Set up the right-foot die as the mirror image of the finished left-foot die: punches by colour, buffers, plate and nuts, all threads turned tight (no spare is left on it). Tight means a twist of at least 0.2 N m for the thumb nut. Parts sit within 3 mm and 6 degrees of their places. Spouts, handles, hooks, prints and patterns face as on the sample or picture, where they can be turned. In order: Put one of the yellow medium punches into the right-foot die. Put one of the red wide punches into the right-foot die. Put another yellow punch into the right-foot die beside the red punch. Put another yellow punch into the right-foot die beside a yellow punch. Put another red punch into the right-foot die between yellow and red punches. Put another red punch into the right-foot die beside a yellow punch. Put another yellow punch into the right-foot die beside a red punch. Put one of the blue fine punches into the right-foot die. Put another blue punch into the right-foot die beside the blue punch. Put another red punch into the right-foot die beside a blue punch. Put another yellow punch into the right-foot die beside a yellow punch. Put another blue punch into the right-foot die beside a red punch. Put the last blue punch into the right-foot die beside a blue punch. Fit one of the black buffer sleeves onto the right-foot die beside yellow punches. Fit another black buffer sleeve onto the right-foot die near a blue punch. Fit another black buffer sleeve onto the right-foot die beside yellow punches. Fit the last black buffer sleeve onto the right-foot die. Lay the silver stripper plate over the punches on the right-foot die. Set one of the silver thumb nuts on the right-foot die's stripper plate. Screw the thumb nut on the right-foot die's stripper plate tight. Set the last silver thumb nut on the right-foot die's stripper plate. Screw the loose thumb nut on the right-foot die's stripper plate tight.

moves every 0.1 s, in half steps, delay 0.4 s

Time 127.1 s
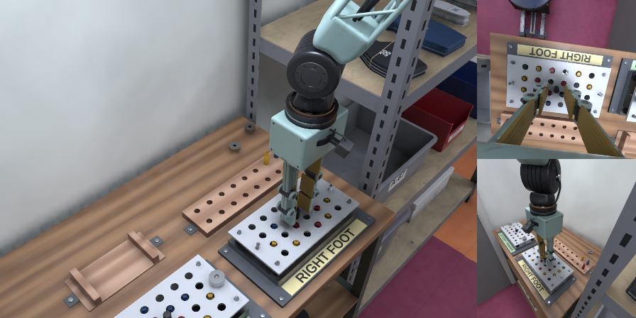C542 R532686422500600500429500430040e596503399

R468510566498464494500
R466512564501464494500
R466512564502464496500
R466512564503464498500
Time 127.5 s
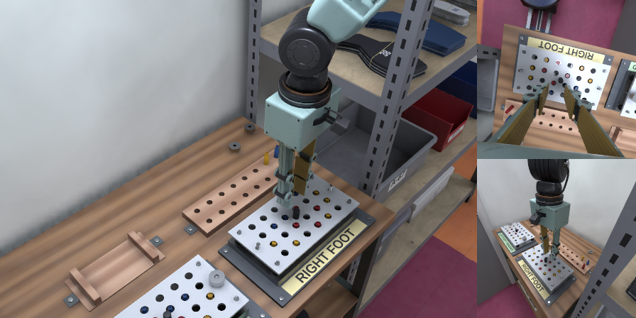C542 R527681432503600499444501417039e595506404

R468512566502464499500
R466512564500464497500
R466512564502464496500
R468512563503466498500
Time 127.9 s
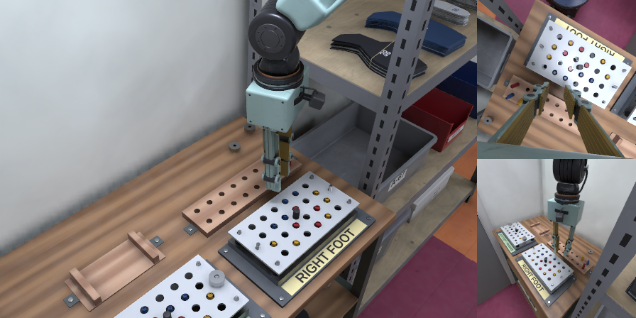C542 R521683444507600499465502406039e591516411

R466512564503466498500
R468512566502464496500
R466514564502464496500
R466512564502464499500
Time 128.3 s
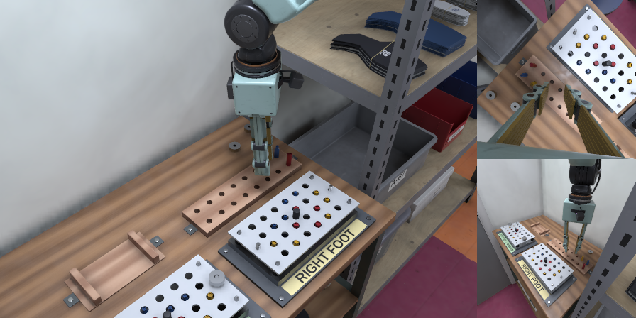C542 R514685457511599501491502400040e587527418

R466512564502464499500
R468516563503464498500
R468522563503464498500
R472528552503470498500
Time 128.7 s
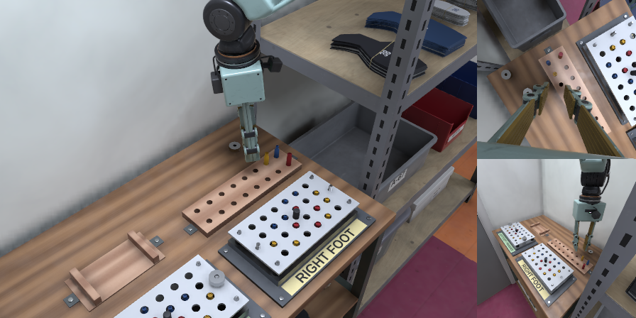C542 R506687473514599503521500402040e583540425

R483532534502480499500
R491526515503490500500
R496514505
hold
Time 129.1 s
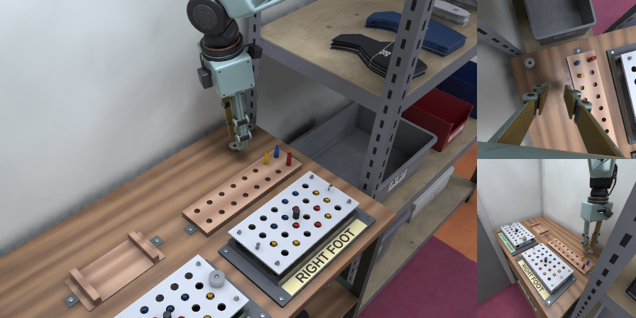C542 R499692486516599506545499411039e579556430

hold
hold
R499512498
R500524500
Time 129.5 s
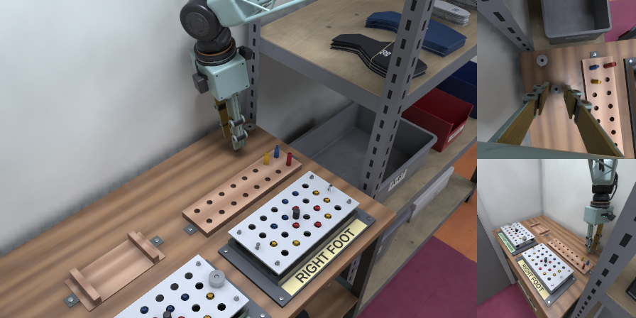C542 R498695488516598508549499413039e578560431

R500530500
R500526500
R500516500
hold
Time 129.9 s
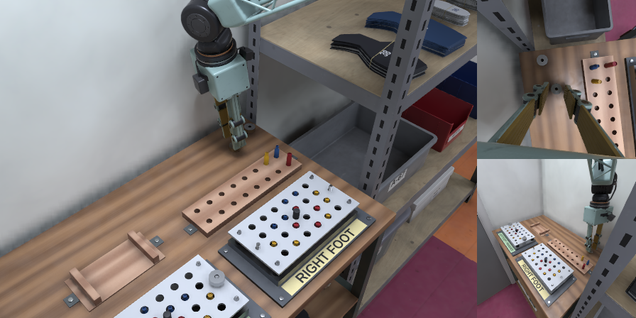C542 R498698488516598508549500413040e578561431

hold
hold
R500500500500500500485
hold
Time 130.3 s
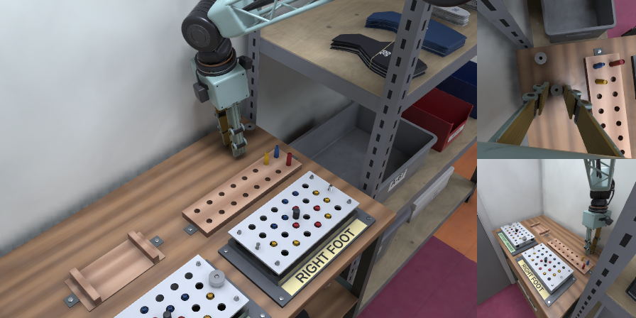C542 R498701488516598508549500413039e577563431

hold
hold
hold
R500500500500500500494
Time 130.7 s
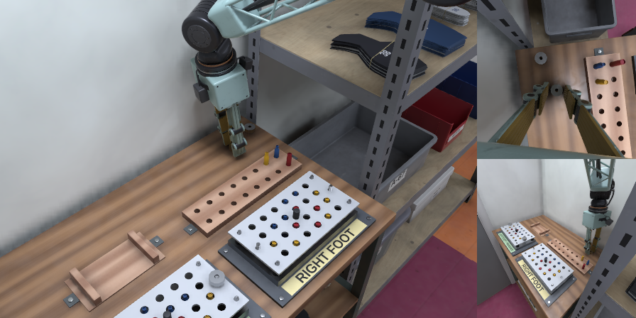C542 R498701488515598508549500413040e577563431

R500498500
R500486497
R501472492500496500500
R504460466500486500500
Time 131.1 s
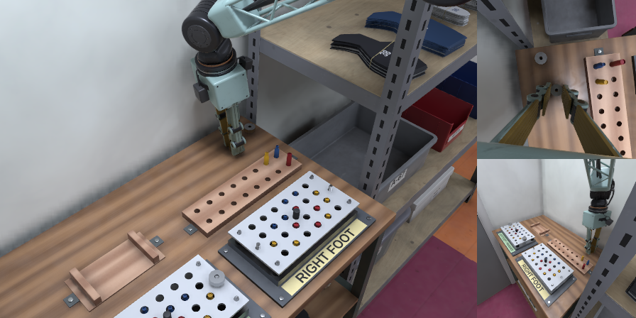C542 R498701488515598508549500413028e577563431

R509458437500478500500
R514460411500470500500
R515470399500464497500
R518476392498464497500
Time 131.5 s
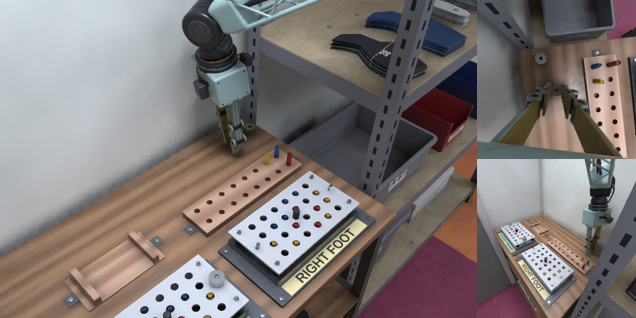C542 R499695483514599509555500416027e578556429

R518478392498464497500
R518478392498464497500
R516478391498464497500
R516480391498464497500
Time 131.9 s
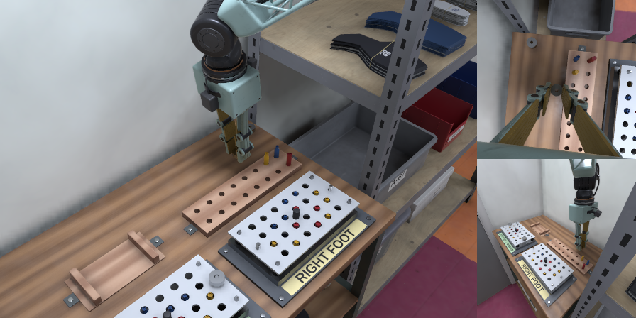C542 R502690464511598514572502431027e580536415

R516478394498464497500
R516478394498464497500
R515478392495466496500
R516478391496464498500
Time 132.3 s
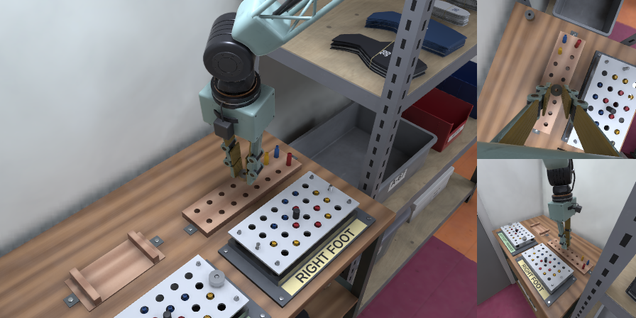C542 R506685438506598517590502457027e582522400

R516482394498464497500
R515492405498468497500
R511504420498474497500
R507518451496484498500
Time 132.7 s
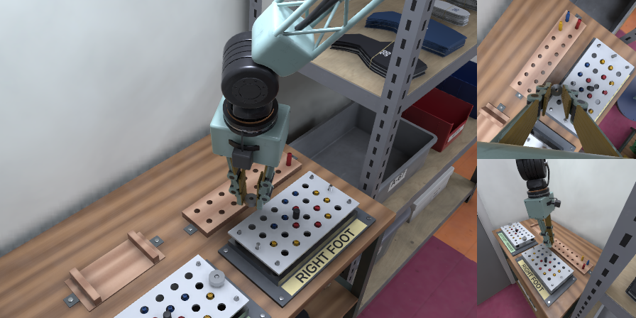C542 R509680415502598518598501483027e585511385

R503524478
R499520496
hold
hold
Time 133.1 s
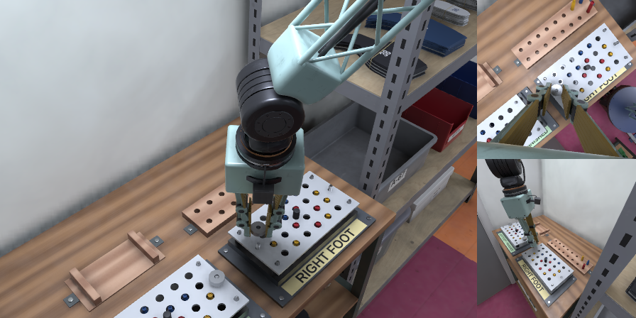C542 R512681401500598518600500499027e587507375

hold
hold
R500502500
R500506500
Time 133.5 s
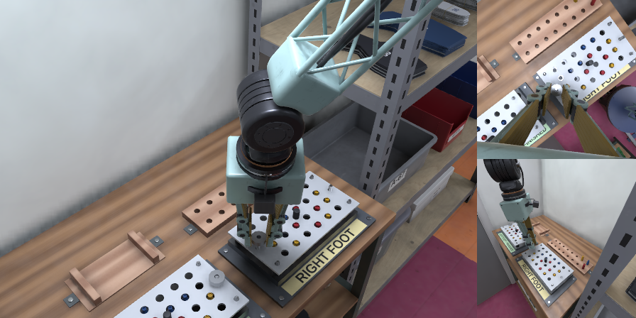C542 R512683401500599517600500499027e585509375

R500510500
R499510498
R499510498
R500510500
R500510500
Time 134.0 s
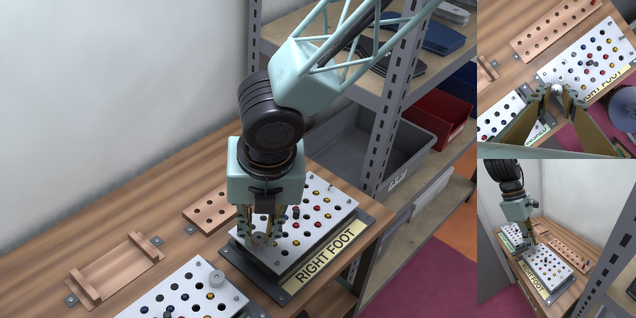C542 R512684401500599517600500499027e585509375

R500510500
hold
hold
R500500500
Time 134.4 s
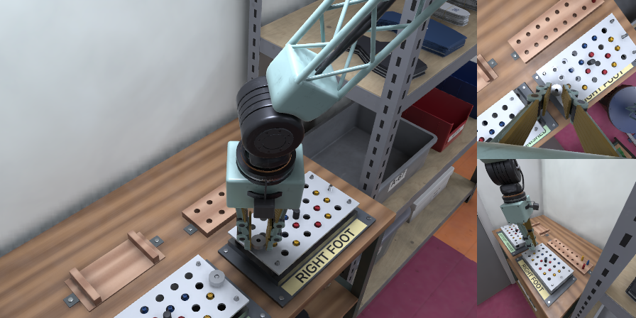C542 R512686400500599517600500499027e584511375

hold
hold
hold
hold
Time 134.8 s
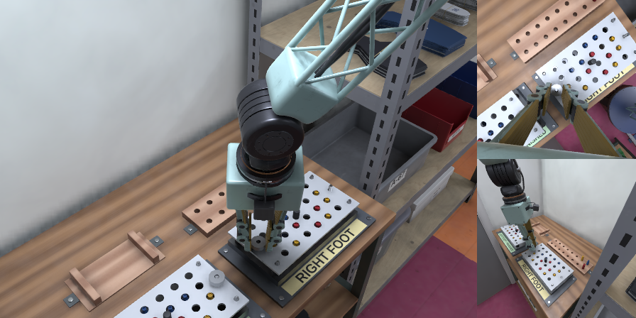C542 R512687400500599517600500499027e584511375

hold
R500500500500500500510
R500500500500500500509
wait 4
R501500502496496501500
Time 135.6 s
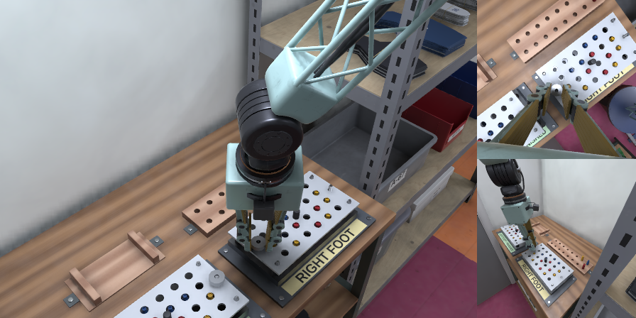C542 R512687400501599517600500499032e584511375

R501500502486488501500
R501500504479482499500
R501500507476482498500
R498500504479468499500
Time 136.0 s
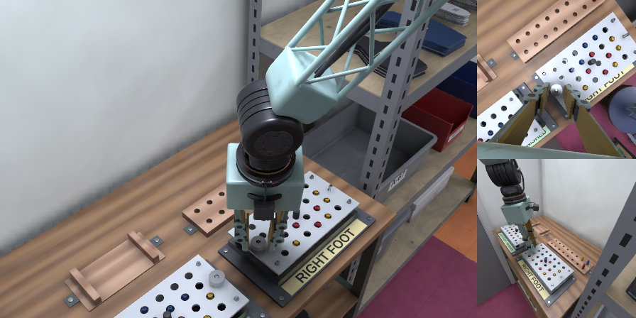C542 R512687400500599517600500499037e584511376

R500500503487442500500
R500500500494422499500
R500500500500418500500
R500500500500430500500
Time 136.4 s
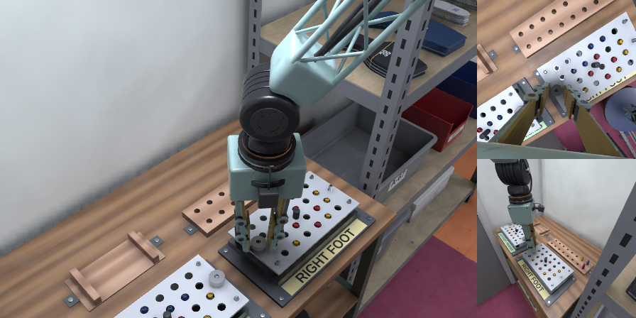C542 R512687401500600504599500512037e585511384

R500500500500462500500
hold
hold
hold
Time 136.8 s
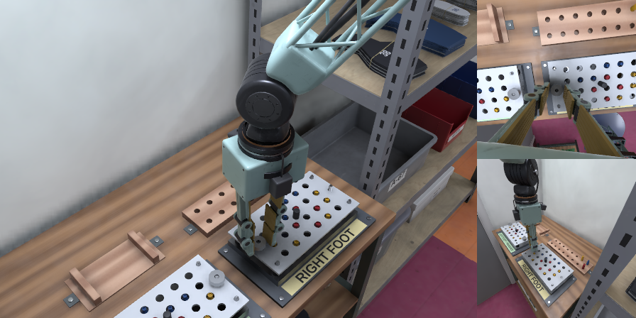C542 R512687401500600500578500563037e585511385

R500500500500500500488
hold
hold
hold
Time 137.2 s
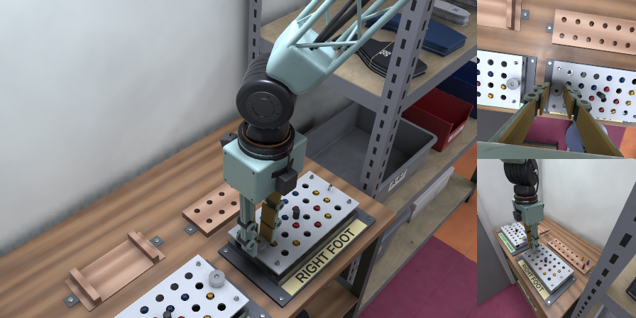C542 R512687401500600500571500570037e585511385

R500500500500500500493
hold
R500500500500506500500
R502502499500520500500
R502502499500540500500
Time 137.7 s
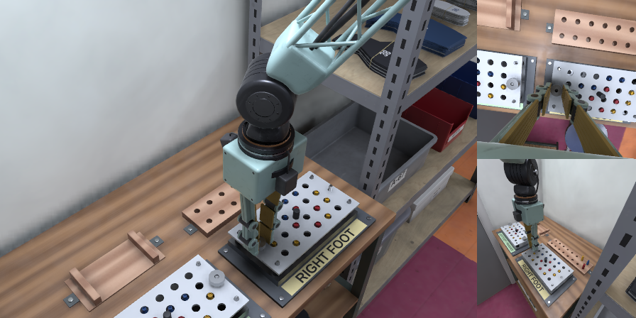C542 R512687401500600500571500570028e585511385

R502502499500560500500
R500502500500576500500
R500502500500580500500
R500502500500582500500
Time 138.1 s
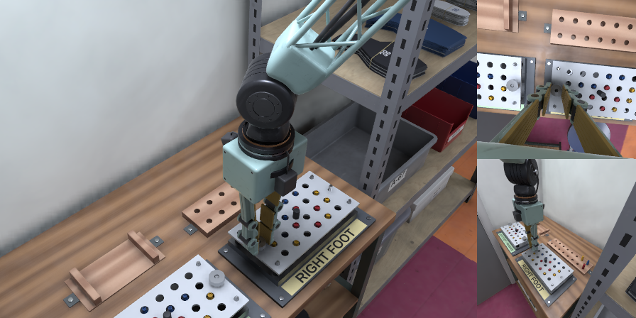C542 R512687401499600500578500563027e585511385

R502502499500582500500
R502502499500580500500
R502502499500580500500
R500502500500582500500
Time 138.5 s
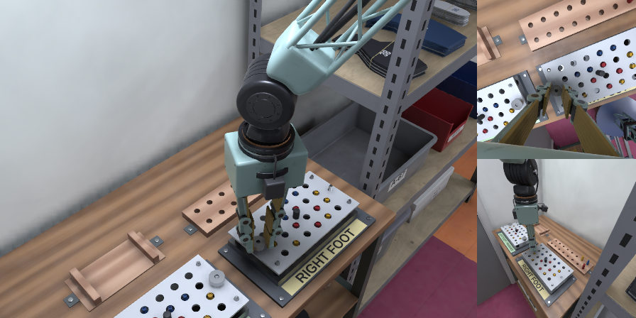C542 R512687401499600500599500512027e585511385

R500502500500580500500
R502502499500580500500
R502502499500580500500
R502502499500580500500
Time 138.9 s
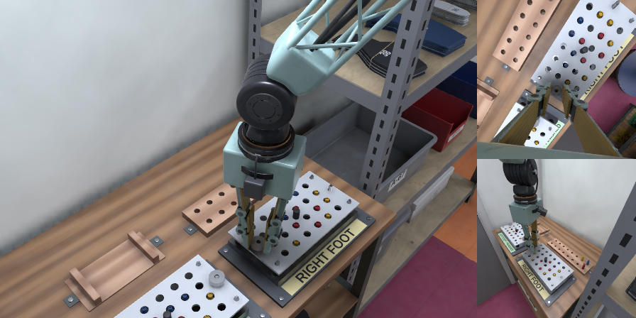C542 R512687401500600501588501453027e585511385

R502502499500580500500
R502502499500582500500
R502502499500582500500
R502502499500574500500
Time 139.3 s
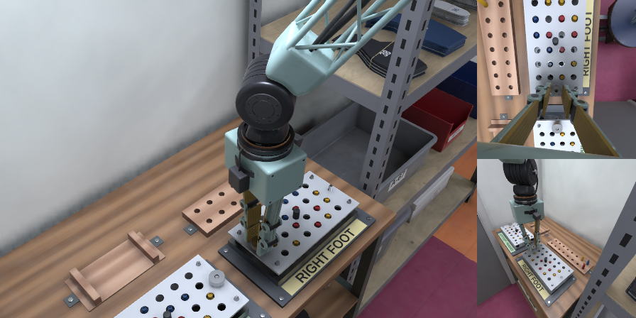C542 R512687401500600501539501408027e585511385

R502502499500554500500
R502502499500536500500
R502502499500528500500
R502502499500526500500
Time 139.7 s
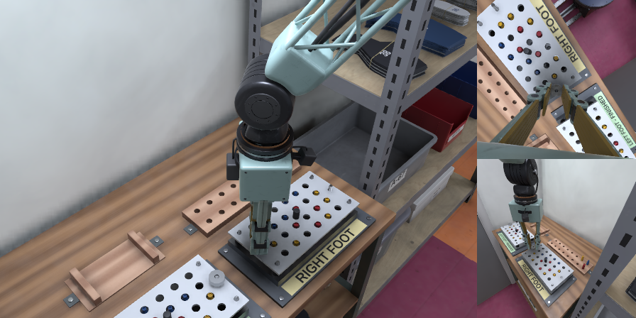C542 R512687401500600500487500401027e585512385

R502502499500526500500
R502502499500526500500
R502502499500536500500
R502502499500558500500
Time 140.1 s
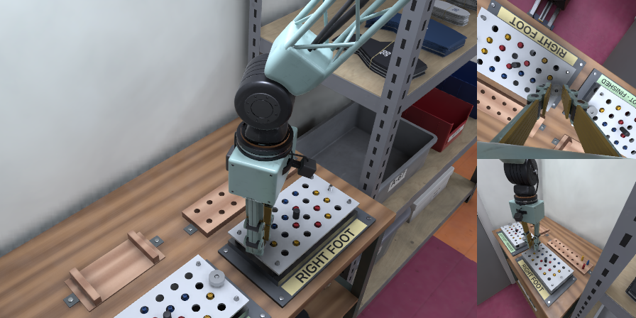C542 R512687401500600500460500408027e585512385

R502502499500574500500
R502502499500580500500
R502502499500580500500
R502502499500582500500
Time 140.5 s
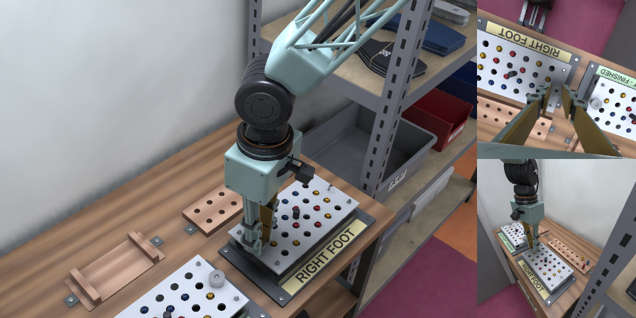C542 R512687401500600500438500422027e585512385

R502502499500584500500
R502502499500584500500
R502502499500584500500
R502502499500584500500
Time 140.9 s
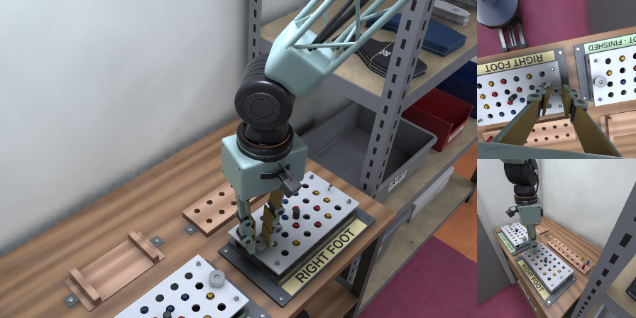C542 R512687401500600500405500470027e585512385

R502500499500584500500
R502500499499584498500
R502500499499582498500
R502500499500582500500
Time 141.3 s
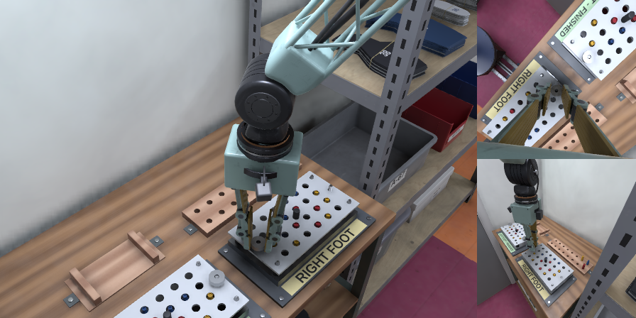C542 R512687401500600500408500539027e585512385

R502500499500582500500
R502500499499580498500
R502500499499560498500
R502500499500528500500
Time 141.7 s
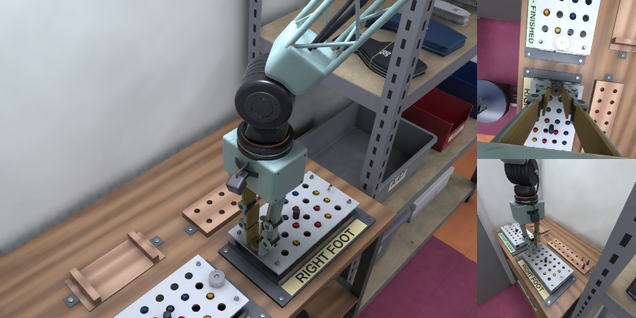C542 R512687401500600500442500581027e585512385

hold
hold
R500500500500500500500
hold
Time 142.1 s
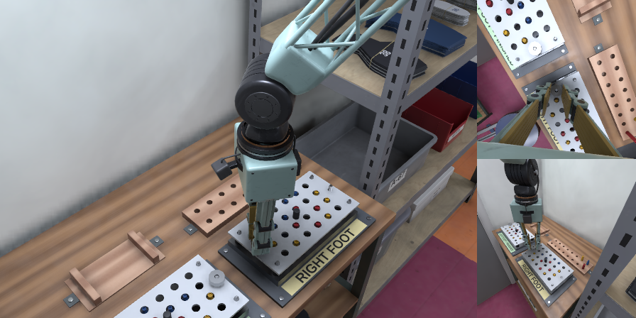C542 R512687401500600500488500599027e585512385

hold
hold
R500500500500500500510
R500500500500500500509
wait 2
R500500500500498500500
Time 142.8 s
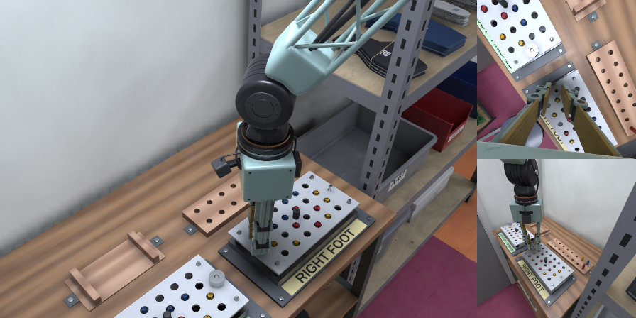C542 R512687401500600500489500599027e585512385

R500500500500484500500
R502502499500468500500
R502502499500446500500
R500500500500428500500
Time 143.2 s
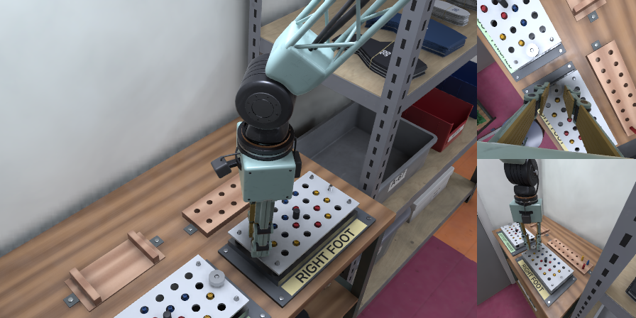C542 R512687401500600500489500599037e585512385

R500500500500418500500
R500500500499416498500
R500500500499418498500
R498500501500418500500
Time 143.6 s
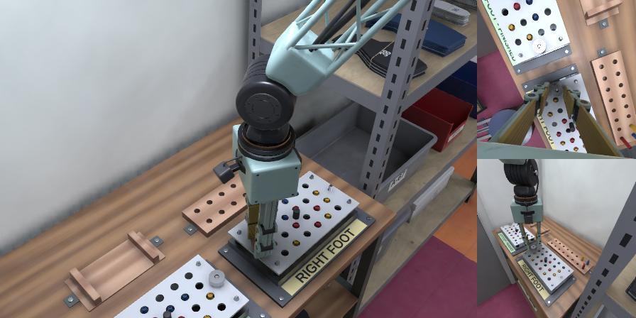C542 R512688401500600500460500592037e585512385

R500500500500416500500
R500500500500418500500
R500500500500418500500
R500500500500418500500
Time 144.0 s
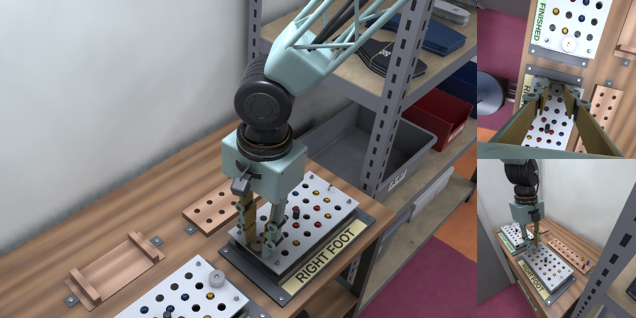C542 R512687401501600500414501551037e585512385

R500500500500416500500
R500500500500418500500
R500500500500418500500
R500500500500418500500
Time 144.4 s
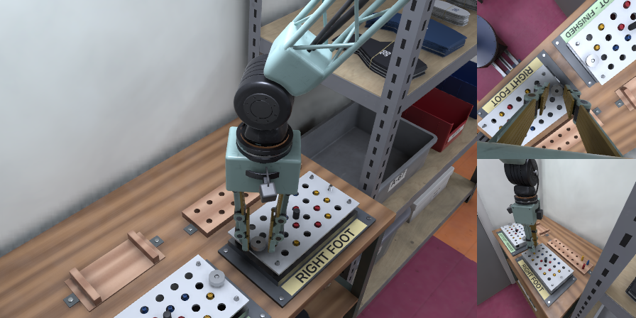C542 R512687401501600500401501484037e585512385

R500500500500418500500
R500500500500416500500
R500500500500416500500
R500500500500418500500
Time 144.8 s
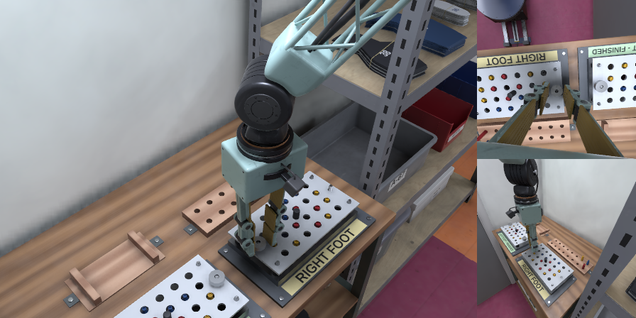C542 R512688401501600500429501429037e585512385

R500500500500418500500
R500500500500418500500
R500500500500418500500
R500500500500418500500
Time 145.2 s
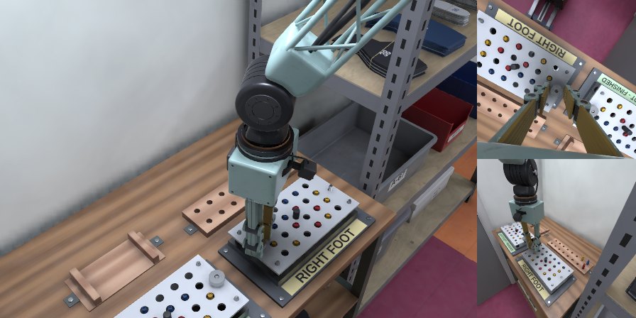C542 R512687401500600501484501401037e585512385

R500500500500418500500
R500500500500418500500
R500500500500420500500
R500500500500422500500
